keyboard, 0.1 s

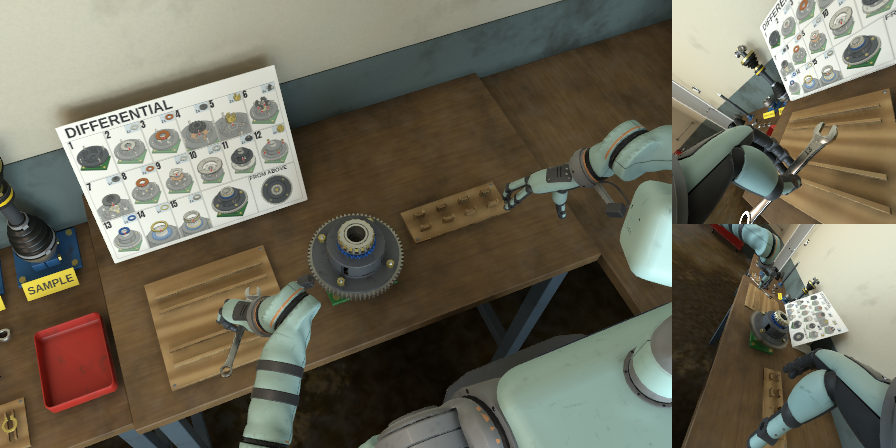R 335 964 620, 0 100 0, -97 0 24, 81, tips 13 -8 104, 18 86 105, 4 86 105. L -182 1086 456, -8 100 5, 95 9 -29, 10, tips 13 -28 104, 18 -50 105, 3 -50 105. Base. Camera 1180, -1 85 52, 100 1 0

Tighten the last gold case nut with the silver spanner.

R> x1 L> d23 s4 e2 x10
